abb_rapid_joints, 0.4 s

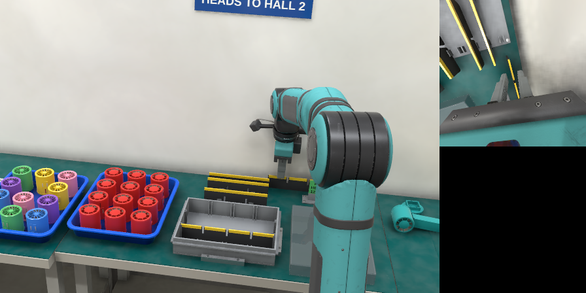R joints 8 8 102 -2 59 102, 756 -110 61, 19 -6 -98, 93 -32 20, 22. Camera -534 341 806, 87 -18 -45, -18 -98 4
MoveAbsJ [8.4,7.7,101.8,-2.3,59.0,101.6], vmax, fine, tool0;
g_MoveTo 21.8;

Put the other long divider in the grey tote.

MoveAbsJ [8.3,8.7,103.5,-2.2,57.1,101.6], vmax, fine, tool0;
